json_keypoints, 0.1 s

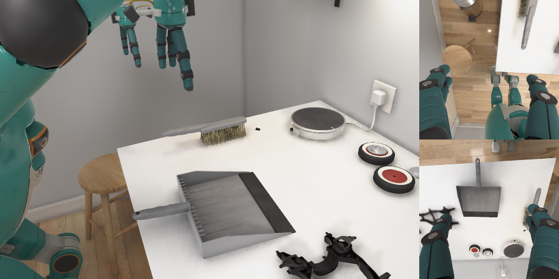R 481 -210 349, 0 0 -100, 0 100 0, 126, tips 0 -75 146, 12 74 147, -12 74 147. L 453 193 280, 0 0 -100, 0 -100 0, 126, tips 0 75 145, 12 -74 147, -12 -74 147. Camera 320 -840 568, 28 81 -51, 93 -36 -6
{"right": {"points": [480.8, -209.7, 468.5, 480.7, -282.7, 348.5, 480.8, -136.6, 348.6], "thumb": [0.0, -74.9, 145.6], "index": [11.5, 73.6, 146.8], "middle": [-11.5, 73.6, 146.8]}, "left": {"points": [452.7, 193.5, 399.9, 452.8, 120.4, 280.0, 452.6, 266.5, 279.9], "thumb": [0.0, 75.1, 145.4], "index": [11.5, -74.0, 146.6], "middle": [-11.5, -74.0, 146.6]}}

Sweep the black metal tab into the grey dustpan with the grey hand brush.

{"right": {"thumb": [0.0, -73.9, 145.6], "index": [11.5, 72.6, 146.8], "middle": [-11.5, 72.6, 146.8]}}
